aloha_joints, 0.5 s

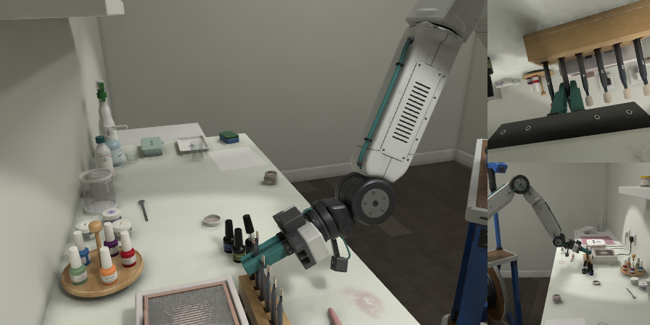R joints -63 47 105 25 -40 -12, 643 630 828, 64 65 -41, -71 71 1, 8. Camera 358 1107 1222, 49 -80 -36, -86 -51 -3
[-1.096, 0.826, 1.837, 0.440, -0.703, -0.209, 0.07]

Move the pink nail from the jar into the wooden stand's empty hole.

[-1.096, 0.850, 1.828, 0.432, -0.717, -0.199, 0.00]
